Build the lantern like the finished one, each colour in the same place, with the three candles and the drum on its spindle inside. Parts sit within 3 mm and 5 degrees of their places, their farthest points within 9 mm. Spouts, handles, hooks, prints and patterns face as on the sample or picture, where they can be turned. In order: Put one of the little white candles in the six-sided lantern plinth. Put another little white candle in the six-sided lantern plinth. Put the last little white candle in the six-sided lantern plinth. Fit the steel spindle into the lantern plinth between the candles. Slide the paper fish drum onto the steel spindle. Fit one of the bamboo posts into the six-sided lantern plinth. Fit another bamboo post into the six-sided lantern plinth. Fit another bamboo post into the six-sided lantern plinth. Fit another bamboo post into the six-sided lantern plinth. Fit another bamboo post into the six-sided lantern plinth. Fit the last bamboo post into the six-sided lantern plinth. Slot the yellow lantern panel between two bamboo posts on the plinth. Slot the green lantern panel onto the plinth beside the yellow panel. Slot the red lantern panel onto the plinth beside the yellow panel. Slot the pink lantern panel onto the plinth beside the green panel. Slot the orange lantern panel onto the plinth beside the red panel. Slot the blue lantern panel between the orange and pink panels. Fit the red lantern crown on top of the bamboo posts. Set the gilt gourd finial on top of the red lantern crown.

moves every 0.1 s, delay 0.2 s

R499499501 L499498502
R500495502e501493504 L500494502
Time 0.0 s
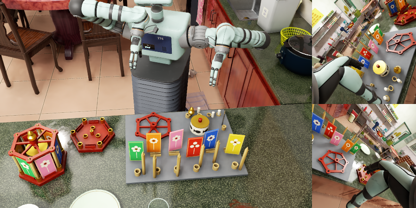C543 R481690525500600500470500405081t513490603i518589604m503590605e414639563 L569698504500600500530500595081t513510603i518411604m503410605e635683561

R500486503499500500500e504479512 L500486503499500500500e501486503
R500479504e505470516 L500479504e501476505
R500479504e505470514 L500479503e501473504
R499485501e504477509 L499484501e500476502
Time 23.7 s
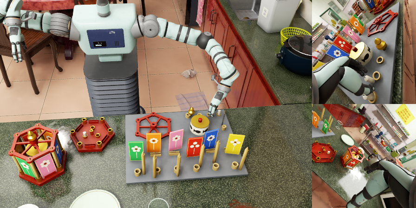C543 R358669510500600500507500400081t513490603i518589604m503590605e306656580 L574747497500600500554500584030t513483604i518440605m504440605e570698585

Lt500495499i500504499m500503499
Lt500496500i500502500m499502500
Li501504499m499504499
Lt500495500i501504499m500504499
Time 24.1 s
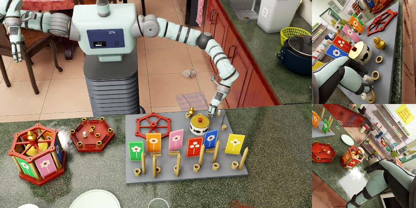C543 R358669510500600500507500400081t513490603i518589604m503590605e306656580 L574747497500600500554500584022t513478604i518444605m503443605e570698585

Lt500495499i501504499
Lt500494499i500504499m500504498
Lt501495500i500504499m500504499
Lt501496500i500504499m500504499
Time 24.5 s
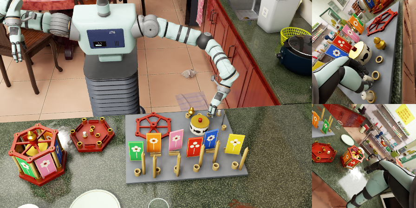C543 R358669510500600500507500400081t513490603i518589604m503590605e306656580 L574747497500600500554500584013t513473603i519448604m503447604e570698585

Lt501496499i500504498m500504498
Lt500494498m500504498
Lt500493498i499504499
Lt499493498m501504498
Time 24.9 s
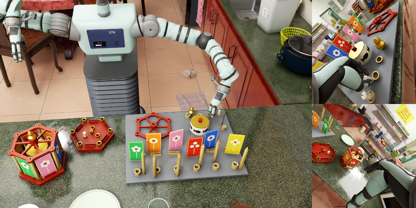C543 R358669510500600500507500400081t513490603i518589604m503590605e306656580 L574747497500600500554500584007t514470603i519451602m503451602e570698585

hold
hold
L499487501m500503499
L498475501
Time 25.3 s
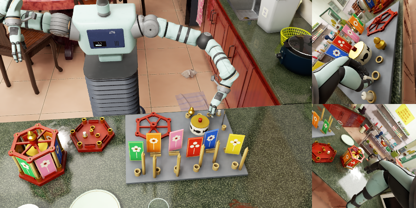C543 R358669510500600500507500400081t513490603i518589604m503590605e306656580 L574746497500600500554500584007t513470604i518451603m504450602e570698585

L492468500500501500500
L482465498500502500500
L468469496500503500500
L456477495500505500500
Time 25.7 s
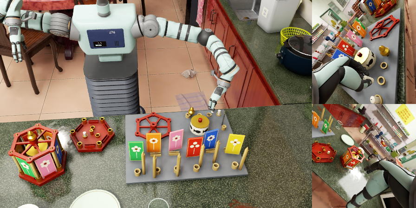C543 R358669510500600500507500400081t513490603i518589604m503590605e306656580 L568733496500600500556500583007t513470603i518451603m504450602e571690586

L450485494500506500500
L448491493500507501500
L447495492500507501500
L447498492499507501500
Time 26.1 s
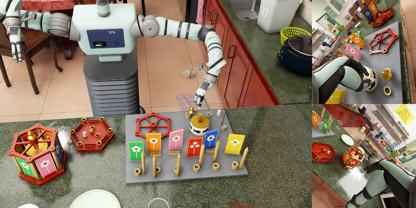C543 R358669510500600500507500400081t513490603i518589604m503590605e306656580 L549728494501600500562499578007t513470603i518451603m504450602e571687583

L447500493499508501500
L446501493500508500500
L447502493500508500500
L447502493499508501500
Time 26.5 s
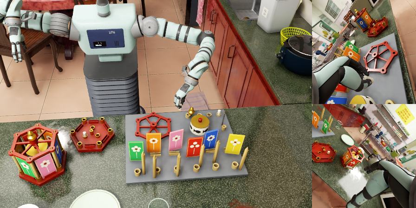C543 R358669510500600500507500400081t513490603i518589604m503590605e306656580 L526728490501600500571499571007t513470603i518451603m504450602e568692573

L447503493499508501500
L448503493500508501500
L448503493500509500500
L448503493499509500500
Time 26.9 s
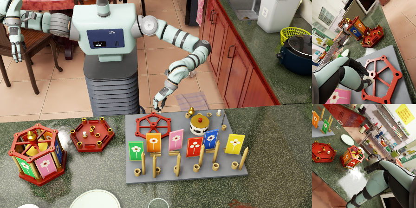C543 R358669510500600500507500400081t513490603i518589604m503590605e306656580 L499730487501600500580499560007t513470603i518451603m504450602e561698560

L449503494499508501500
L449503494500508501500
L448504493500508500500e466513469
L448504493499507500500e463512471
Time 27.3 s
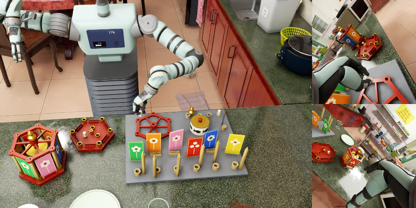C543 R358669510500600500507500400081t513490603i518589604m503590605e306656580 L476733483501600500587499549007t513470603i518451603m504450602e549703545

L448504494499507501500e462509474
L449504494500507501500e461506475
L450504493500507500500e458505477
L450505493499506500500
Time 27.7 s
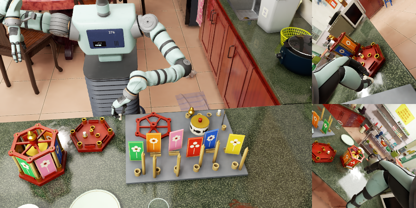C543 R358669510500600500507500400081t513490603i518589604m503590605e306656580 L452735480501600500592499539007t513470603i518451603m504450602e532707533

L451506493499505501500
L455507494499505501500
L467508496499504501500
L480508498
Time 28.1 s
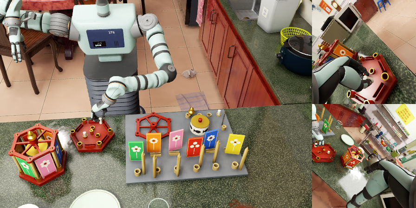C543 R357669510500600500507500400081t513490603i518589604m503590605e306656580 L431739477501600500595499531007t513470603i518451603m504450602e513708525

L492505499499501500500
hold
L501498501
hold
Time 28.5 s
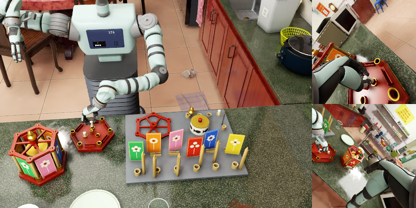C543 R358669510500600500507500400081t513490603i518589604m503590605e306656580 L427741476501600499596499530007t513470603i518451603m504450602e507708525

hold
hold
L502499501
L503499501
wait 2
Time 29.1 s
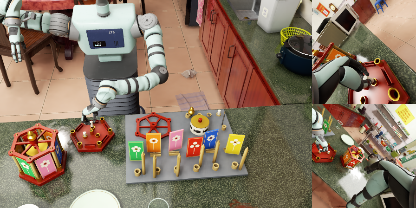C543 R357669510500600500507500400081t513490603i518589604m503590605e306656580 L428741476501600499595499530007t513470603i518451603m504450602e508709525

hold
L500500502500500499500
L500502502501500498500
L500503501
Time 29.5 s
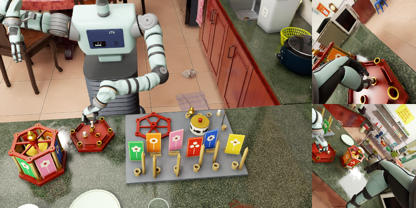C543 R358669510500600500507500400081t513490603i518589604m503590605e306656580 L428741477501600499595499530007t513470603i518451603m504450602e508709525

L500504501
L501505501
L501505501
L501503501
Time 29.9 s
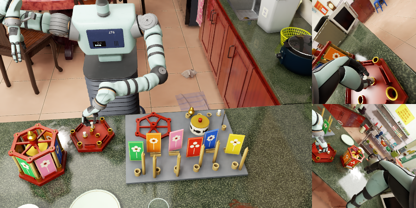C543 R357669510500600500507500400081t513490603i518589604m503590605e306656580 L428744476503600500595497530007t513470603i518452603m504450602e507709525

L501501501
hold
hold
Lt500495498i500502499m500502499
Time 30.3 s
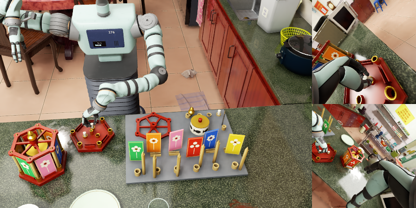C543 R357669510500600500507500400081t513490603i518589604m503590605e306656580 L428745476503600500595497530007t513470603i518452603m504450602e507710525

Lt500498500i500501500m500501500
Lt500501500i500499500m500499500
Lt500501500i500498500
Lt500502500i500498500m500498500
Lt500503500i500497500m500497500
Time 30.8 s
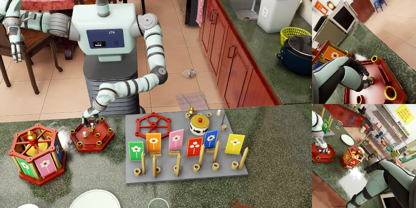C543 R358669510500600500507500400081t513490603i518589604m503590605e306656580 L428745476503600500595497530010t513472604i518450603m503449602e507710525

Lt500508500i500493501m500493501
Lt500514501i500486502m500486502
Lt500514501i500486502m500487502
hold
Lm500496501
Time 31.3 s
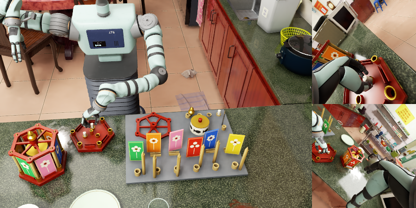C543 R358669510500600500507500400081t513490603i518589604m503590605e306656580 L428745476503600500595497530034t513484604i518437605m503437604e507710525

Li499498500
hold
Lm500499500
hold
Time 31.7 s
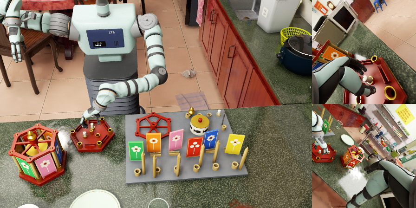C543 R357669510500600500507500400081t513490603i518589604m503590605e306656580 L428745476503600500595497530043t512489605i517433605m503432605e507710525

hold
L501496501
L501488501
L501479502
L504473502
L508473502500500501500
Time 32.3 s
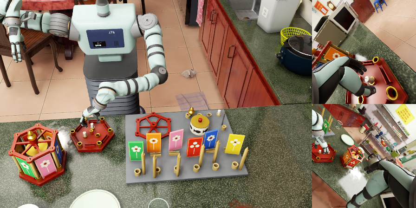C543 R358669510500600500507500400081t513490603i518589604m503590605e306656580 L428740477503600500595497530044t512489605i517433605m503432605e507707524

L513485502
L517499501500500501500
L514511501
L508516502500500501500
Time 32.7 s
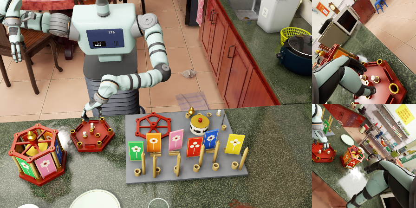C543 R357669510500600500507500400081t513490603i518589604m503590605e306656580 L433734477501600500595499530044t512489605i517433605m503432605e512705524

L503511502
L501503501
hold
hold
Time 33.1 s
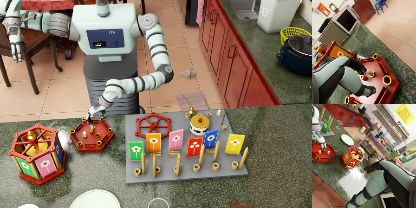C543 R357669510500600500507500400081t513490603i518589604m503590605e306656580 L434740477501600500595499530044t512489605i517433605m503432605e514708526

L501501501
L502504501500500501500
L501506501
L500506501
L500507501
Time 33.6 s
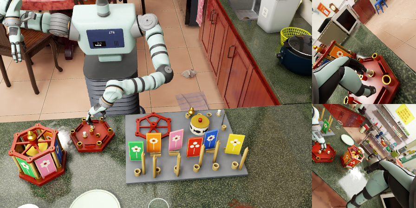C543 R358669510500600500507500400081t513490603i518589604m503590605e306656580 L435741477500600500595500530044t512489605i517433605m503432605e514710526

L501508500
L502508500i501499501
Li501498501
hold
